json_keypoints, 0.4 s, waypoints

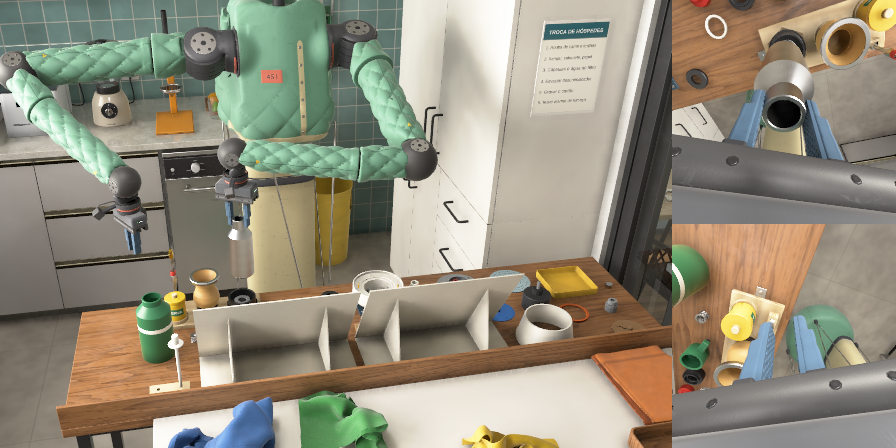R 450 -509 1032, 0 0 -100, -87 -50 0, 21. L 503 -209 1112, -1 1 -100, -51 -86 0, 38. Base. Camera 2303 -352 2081, -85 20 -48, 23 97 1
{"right": {"points": [450.4, -508.7, 1152.1, 468.2, -498.3, 1032.1, 432.7, -518.9, 1032.1]}, "left": {"points": [504.6, -210.5, 1231.8, 488.6, -234.6, 1111.7, 518.2, -184.3, 1111.9]}, "base": [0.0, 0.0, 0.000]}

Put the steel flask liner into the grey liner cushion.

{"right": {"points": [450.8, -508.3, 1152.1, 468.5, -498.0, 1032.1, 433.0, -518.6, 1032.1]}, "left": {"points": [498.4, -216.0, 1160.4, 484.3, -235.9, 1040.4, 508.9, -193.9, 1040.4]}}
